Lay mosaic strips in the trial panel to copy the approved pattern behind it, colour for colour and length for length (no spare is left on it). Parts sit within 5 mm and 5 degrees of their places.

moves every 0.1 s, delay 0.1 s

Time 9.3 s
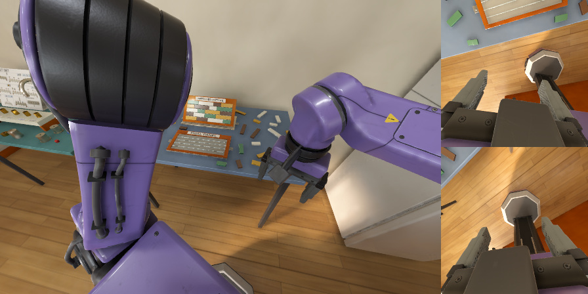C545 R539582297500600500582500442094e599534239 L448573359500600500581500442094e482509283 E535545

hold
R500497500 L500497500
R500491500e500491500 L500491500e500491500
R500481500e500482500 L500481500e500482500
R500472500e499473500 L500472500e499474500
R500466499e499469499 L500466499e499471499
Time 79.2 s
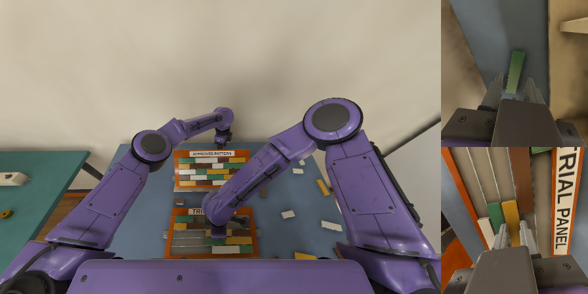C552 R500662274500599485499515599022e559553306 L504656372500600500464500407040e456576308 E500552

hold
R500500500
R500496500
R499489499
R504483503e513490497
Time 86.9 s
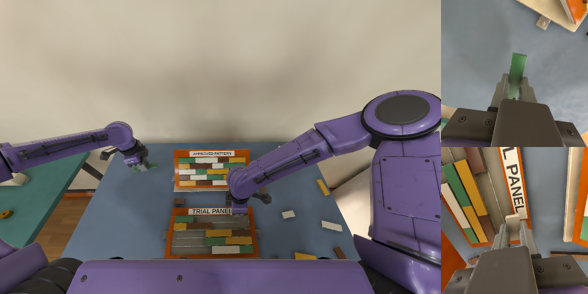C552 R515653289501599488501512599022e582546301 L416644334500600501526501404022e377555270 E500552

R454506471 L485517448499490500500
R465507478498499501500 L490516460499493500500
R478506487 L495511475
hold
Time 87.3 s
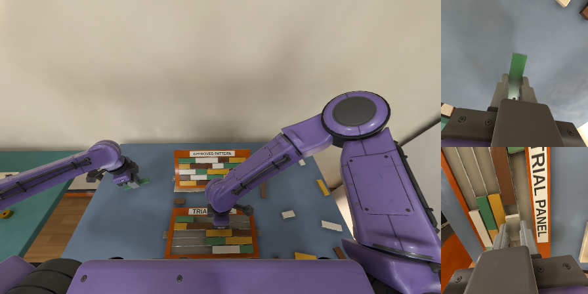C552 R502656281501599486499514599022e566548305 L411649318501600500536500407022e369567251 E500552

R496501498 L500502495500499501500
hold
hold
hold
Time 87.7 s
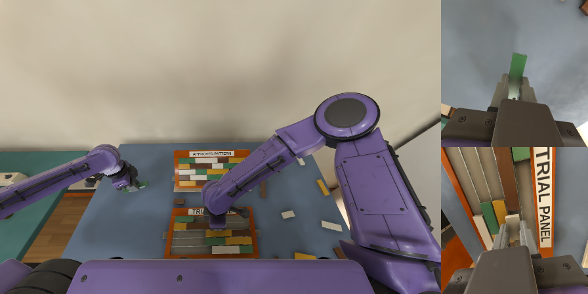C552 R499656279500599485499515599022e562549305 L410650316500600500537500407022e368572247 E500552

R501505500
R501510500
R501514500
R500514500
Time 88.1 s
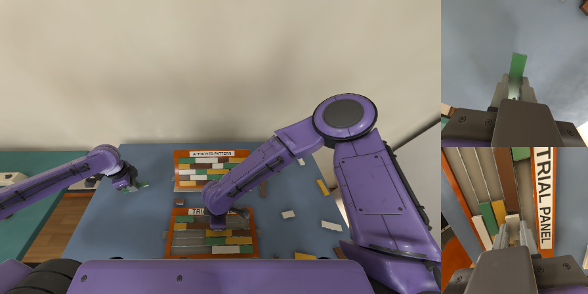C552 R500658279500599485499515599022e562550305 L410650316500600500537500407022e368572247 E500552

R499511502
R499507503
R498504502
R498502501
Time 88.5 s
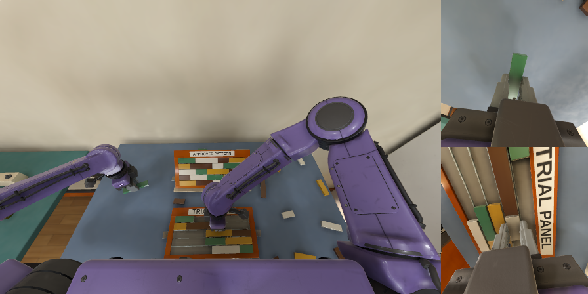C552 R499661280500599485499515599022e560552306 L410650316500600500537500407022e368572247 E500552

hold
hold
hold
R499500501500500500518
hold
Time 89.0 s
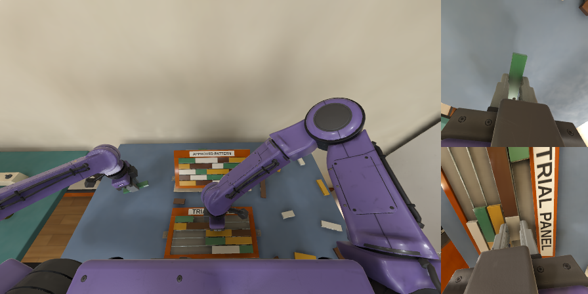C552 R499662280500599485499515599022e560553306 L410650316500600500537500407022e368572247 E500552

hold
hold
R501498499 L502500500
R501492499e505497499 L511500496499501500500
R502485500e509493498 L523501492499502500500
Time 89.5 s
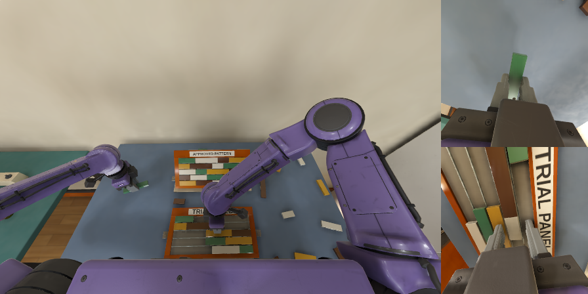C552 R499662280500599485499515599040e560553306 L410650316500600500537500407022e368572247 E500552

R512481504501504500500e520487496 L537501487498504500500
R525479508501508499500 L548501484498505500500
R543481514502515498500 L555501482498506499500e515469540
R558484519502519497500 L559501481498506499500e519471544
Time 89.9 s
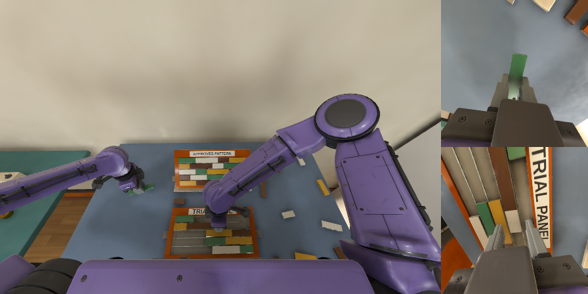C552 R501657281500599486502514599040e565549305 L419651313499600499534499406022e370565253 E500552

R569489522502523497500 L560502480498506499500e524474547
R573492523502524497500 L560501480497506499500e529476550
R575495524502525497500 L560501480497506499500e533478551
R575496524503526497500 L560501480497506499500e536482550
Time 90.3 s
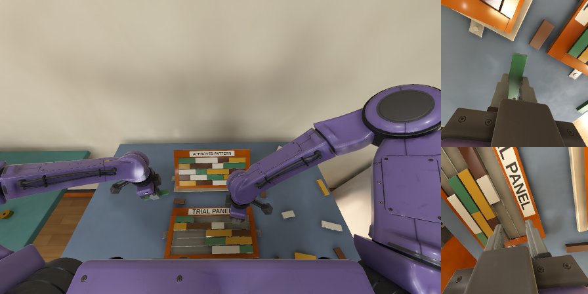C552 R520652287500599488524512596040e583542299 L437651307499600497528497404022e376556267 E500552

R575498524503526497500 L560501480498505499500
R575499523503526497500 L560501479498505499500
R575500523502525497500e556501451 L560501479498506499500
R575501523502525497500e552506450 L560501479498506499500
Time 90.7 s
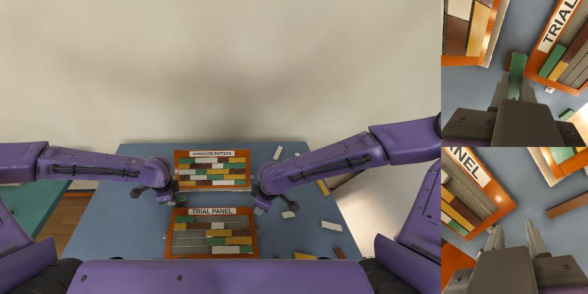C552 R543651295499600491549508587040e603539287 L455652301499600494523494403022e388550283 E500552

R575502524502525497500e547510449 L560501480497506498500e552499539
R575503524502526497500e540512450 L560501481497506498500e554502535
R575503524502526497500e534513452 L560502481497506498500e555505531
R576503524502526497500e528513456 L559502481498506499500e557506528
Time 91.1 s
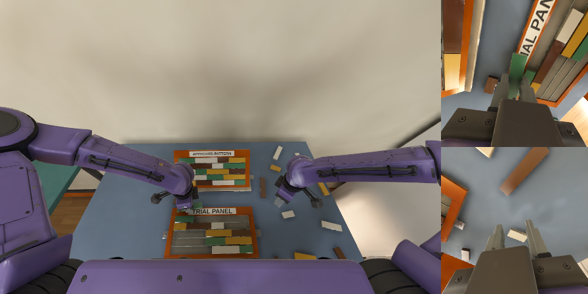C552 R565652302499600493571505571040e619542271 L473652295499600491516491402022e405549296 E500552

R576503524503525498500e522512461 L560502480498505499500e558507524
R577504524503525498500e516510468 L560502480498505499500e558509520
R577505524503525498500e512509474 L560503481498505498500
R576505524502526498500e509509482 L559503481498506498500
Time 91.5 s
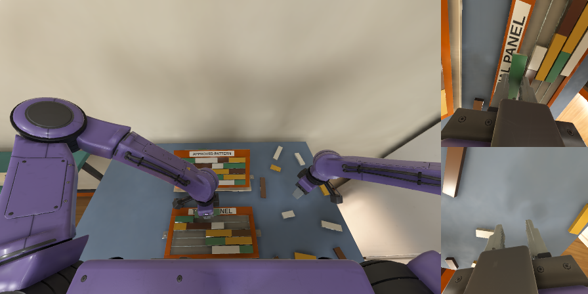C552 R588653310499600496587503549040e627546258 L491653289499599489510489401022e423551304 E500552

R573505523502525498500 L557504482498506498500
R568505521502523498500e501501499 L553504483498505498500
R557506517502519499500e499500504 L544505486498504499500
R544506514502515499500e499502505 L534506489499503499500
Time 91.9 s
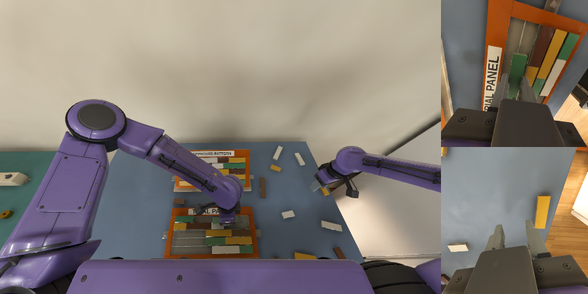C552 R610654317499600499597501525040e629549253 L508655283500599486504486401022e440555307 E500552

R527505509 L521504493
R514503505501505499500
hold
hold
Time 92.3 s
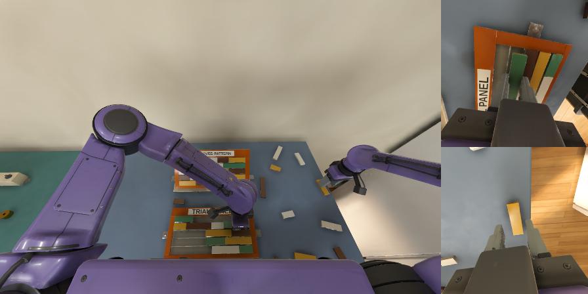C552 R621656320499600500599501512040e629549254 L517656280500599485502485401022e448557307 E500552

hold
R500506500 L501502501
R500512500 L502504501
R500516500 L501507501
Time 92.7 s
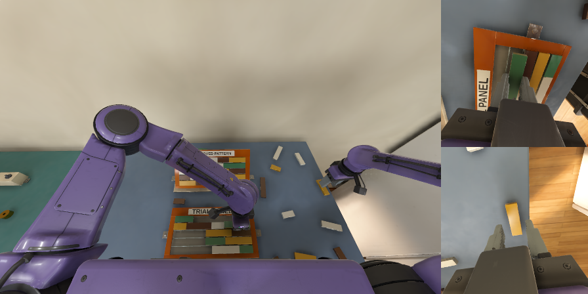C552 R622656320500600500599500511040e629549254 L517656280500599485502485401022e449557307 E500552

R500517500 L501509501
R500515500 L500512501
R499513500 L500512500
R499509500 L500510501
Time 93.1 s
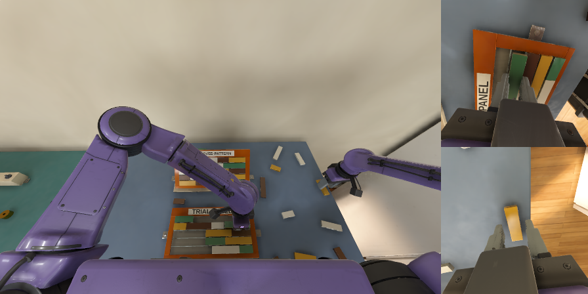C552 R622661320500600500599500511040e630552256 L518659280500599485501485401022e450559307 E500552

R499506500 L500506502
L499504502
R500501500
L499501502500500500500
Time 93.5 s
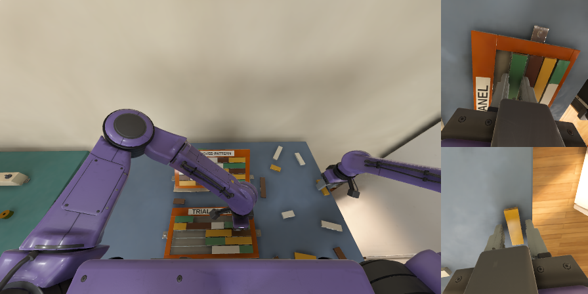C552 R621664320500600500599500511040e630553258 L518661280500599485501485401022e450560308 E500552

hold
hold
hold
R500500500500500500474 L500501502500500500518
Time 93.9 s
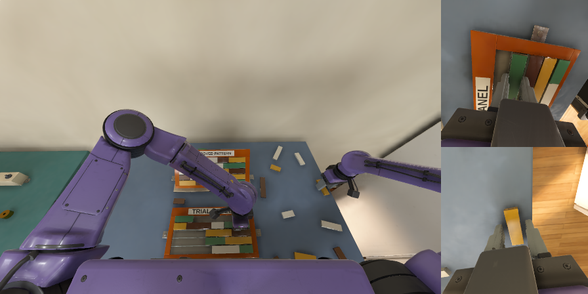C552 R622664320500600500599500511040e630553258 L518661281500599485501485401022e450561308 E500552

Re501502499
hold
hold
R500499500 L500498499
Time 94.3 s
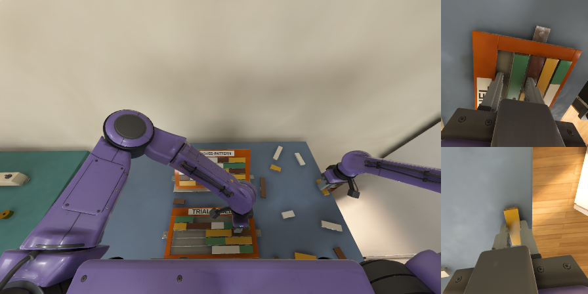C552 R622664320500600500599500511022e630554257 L518662281500599485501485401040e450561308 E500552

R500493500 L500492499
R498485500 L498485500e495492499
R491478497499496500500 L489480503501499500500e484486499
R480473493499491500500 L476478507501498500500e471484499
